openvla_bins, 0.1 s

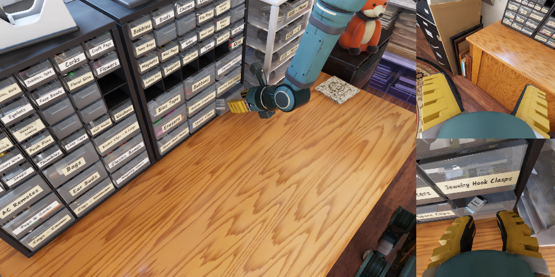R 96 -114 890, -56 -4 83, 71 -55 45, 36. L 410 344 216, -83 17 53, 24 -76 61, 87. Camera 658, -4 -66 -75

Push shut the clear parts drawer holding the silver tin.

126 126 130 128 128 128 102 128 128 128 128 128 128 254
